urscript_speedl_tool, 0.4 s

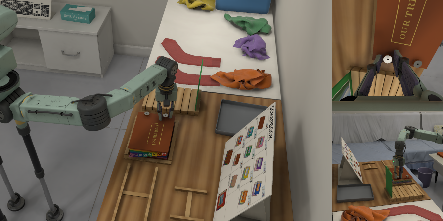R 13 1117 1195, 0 100 0, -100 0 -2, 29. Base. Camera 1191, 1 68 74, 100 -1 0

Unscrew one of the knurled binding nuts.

speedl(in_tool([0.000, 0.000, 0.000, 0.00, 0.00, 0.51]), a=5)
rq_move(224)
set_base([0.000, 0.000, 0.000])
